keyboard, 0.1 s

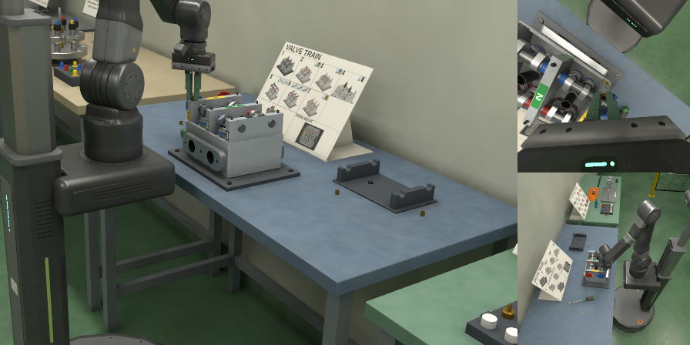R -155 510 1880, 0 100 1, -97 0 26, 10. Base. Camera 695, 2 36 93, 100 -5 0

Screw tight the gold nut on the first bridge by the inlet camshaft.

> z15
